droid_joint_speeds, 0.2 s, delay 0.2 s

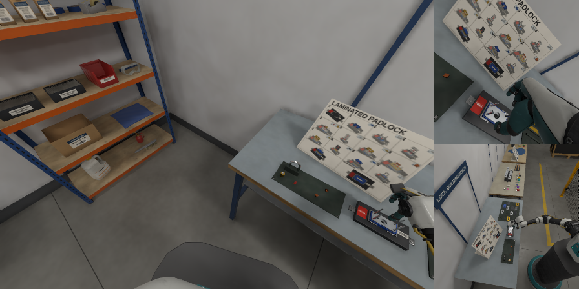R joints 3 50 97 31 -67 30, 455 -526 113, -3 -3 -100, 92 -38 -1, 43, tips 15 7 124, 15 87 125, 6 43 75, -10 40 66, -21 39 60. Torso joints 441. Base. Camera 68 15 691, 66 19 -73, 26 -96 0

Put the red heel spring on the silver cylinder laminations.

[0.25, -0.57, 0.08, -0.28, -0.27, -0.44, 0.82, 0.000, 0.027, 0.000, 0.000, -0.041, 0.001, 0.000, 0.000, 0.000, 0.000, 0.000, 0.000, 0.000, 0.000, 0.000, 0.000, 0.000, 0.000, 0.00]
